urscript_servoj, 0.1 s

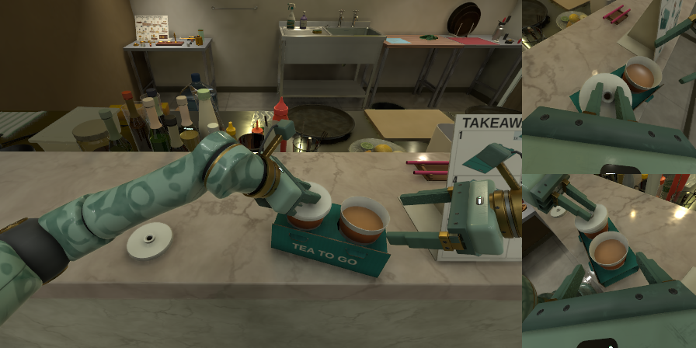R joints 72 89 -76 132 -88 39 -32, 398 -244 141, 46 65 -61, 82 -57 1, 93. L joints 65 19 -65 108 -148 71 -3, 465 -92 136, 37 -70 -61, -89 -45 -2, 22. Torso joints 430. Base. Head 0 40. Camera 120 1 470, 77 0 -64, 0 -100 0
servoj([1.2550, 1.5543, -1.3299, 2.3005, -1.5434, 0.6809, -0.5631]) # right
rq_move(39) # right
servoj([1.1331, 0.3279, -1.1392, 1.8910, -2.5756, 1.2466, -0.0531]) # left
rq_move(203) # left
set_torso([0.430])
set_base([0.000, 0.000, 0.0000])
set_head([0.0017, 0.6958])

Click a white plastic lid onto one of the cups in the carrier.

servoj([1.2575, 1.5492, -1.3276, 2.2924, -1.5387, 0.6873, -0.5686]) # right
servoj([1.1207, 0.3192, -1.1587, 1.8575, -2.5659, 1.2478, -0.0650]) # left
rq_move(210) # left
set_torso([0.429])
set_base([0.000, 0.000, -0.0001])
